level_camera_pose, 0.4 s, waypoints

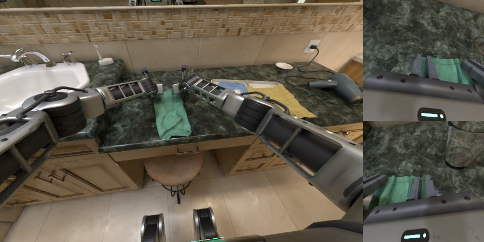R -27 414 619, -34 61 72, 90 0 43, 12. L -150 414 596, -6 64 77, 100 0 8, 12. Base. Head -6 48. Camera 433, 0 74 67, 100 0 0
R493604405466561572590500543012 L462604399494564577600500508012 B500500500 E500500

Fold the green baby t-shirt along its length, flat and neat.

R492604404466562571590500543000 L464604399494564576600500508000
